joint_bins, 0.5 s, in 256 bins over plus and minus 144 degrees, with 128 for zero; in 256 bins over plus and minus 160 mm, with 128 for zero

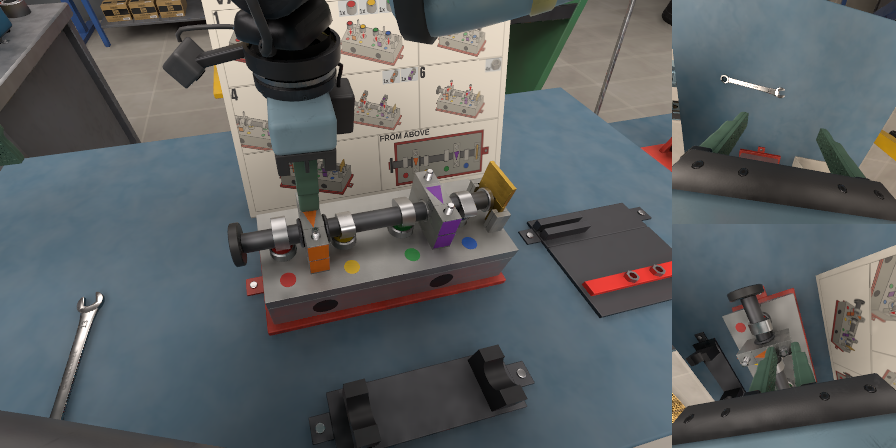R joints 157 -2 -110 85 -52 76 149, 452 74 985, 0 0 -100, 96 29 0, 21. L joints 144 72 -79 125 115 -112 -11, 362 336 1038, -1 1 -100, 94 35 -1, 96. Torso joints 337. Base. Head 8 51. Camera 212 10 1232, 62 8 -78, 13 -99 0

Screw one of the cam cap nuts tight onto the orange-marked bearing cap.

122 130 135 128 121 134 76 49 128 128 128 128 128 128 128 222 127 128 128 128 128 128
